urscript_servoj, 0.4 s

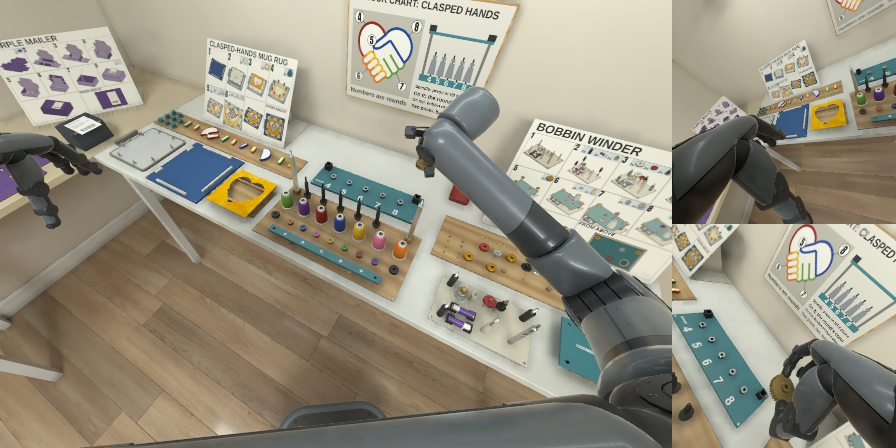R joints 29 45 -24 106 27 -85 48, 632 -271 202, -1 0 -100, 97 -23 -1, 18, tips 17 22 108, 26 69 109, 6 45 64, -13 42 57. L joints 3 58 22 131 59 -96 24, 480 400 324, 0 1 -100, -100 -1 0, 96, tips 17 13 122, 29 -106 123, 6 -107 125, -18 -107 121. Torso joints 703. Base. Head -5 52. Camera 125 -7 645, 61 -5 -79, -9 -100 0
servoj([0.5095, 0.7792, -0.4134, 1.8552, 0.4777, -1.4916, 0.8450]) # right
rq_move(207) # right
set_thumb([0.017, 0.022, 0.108]) # right
set_index([0.026, 0.069, 0.109]) # right
set_middle([0.006, 0.045, 0.064]) # right
set_ring([-0.013, 0.042, 0.057]) # right
servoj([0.0454, 1.0040, 0.3891, 2.2781, 1.0228, -1.6673, 0.4157]) # left
rq_move(0) # left
set_thumb([0.017, 0.013, 0.122]) # left
set_index([0.029, -0.106, 0.123]) # left
set_middle([0.006, -0.107, 0.125]) # left
set_ring([-0.018, -0.107, 0.121]) # left
set_torso([0.703])
set_base([0.000, 0.000, 0.0000])
set_head([-0.0862, 0.9063])

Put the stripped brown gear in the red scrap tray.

servoj([0.5908, 0.8174, -0.3719, 1.5898, 0.5019, -1.4095, 0.8189]) # right
rq_move(248) # right
set_thumb([0.019, 0.027, 0.107]) # right
set_index([0.025, 0.061, 0.106]) # right
set_middle([0.006, 0.044, 0.064]) # right
set_ring([-0.013, 0.043, 0.056]) # right
servoj([0.0478, 1.0057, 0.3891, 2.2768, 1.0245, -1.6689, 0.4162]) # left
set_base([0.000, 0.000, -0.0001])
set_head([-0.0883, 0.9053])
